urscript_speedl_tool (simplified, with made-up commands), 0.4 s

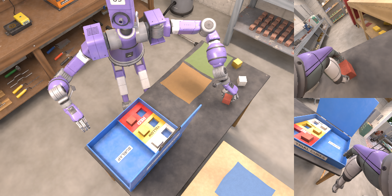R -438 1121 594, 0 100 0, 67 0 -74, 96, tips 15 -12 123, 21 106 124, 4 106 125, -13 107 122. L 471 1258 812, 0 100 0, -88 0 48, 44, tips 15 -18 124, 24 -76 125, 6 -76 125, -10 -41 60. Base. Camera 1300, -5 83 55, 100 6 0

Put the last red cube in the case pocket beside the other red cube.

right: speedl(in_tool([0.000, 0.000, 0.000, 0.00, 0.00, 0.00]), a=5)
right: rq_move(0)
right: set_thumb([0.000, 0.000, 0.000])
right: set_index([0.000, 0.000, 0.000])
right: set_middle([0.000, 0.000, 0.000])
right: set_ring([0.000, 0.000, 0.000])
left: speedl(in_tool([-0.001, 0.002, -0.127, 0.00, 0.00, 0.00]), a=5)
left: rq_move(176)
left: set_thumb([-0.005, 0.032, 0.013])
left: set_index([0.001, -0.017, 0.005])
left: set_middle([-0.001, -0.015, 0.006])
left: set_ring([0.000, -0.003, -0.007])
set_base([0.000, 0.000, 0.000])
